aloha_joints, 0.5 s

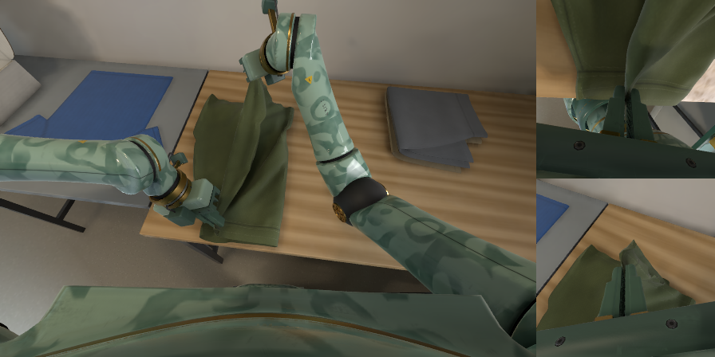R joints 54 -13 -25 87 159 95 150, 657 45 959, 67 38 -63, 53 -85 6, 2. L joints 87 55 -103 138 96 -66 100, 304 120 826, -14 -41 -90, 4 -91 41, 5. Torso joints 254. Base. Camera 168 2 1271, 49 1 -87, 2 -100 0
[1.523, 0.966, -1.801, 2.403, 1.671, -1.160, 1.743, 0.04, 0.940, -0.218, -0.436, 1.522, 2.771, 1.659, 2.623, 0.02, 0.254, 0.000, 0.000, 0.000]

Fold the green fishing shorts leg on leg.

[1.524, 0.732, -1.794, 2.356, 1.642, -1.187, 1.866, 0.00, 0.854, -0.041, -0.387, 1.771, 2.771, 1.808, 2.588, 0.00, 0.254, 0.014, 0.031, 0.078]
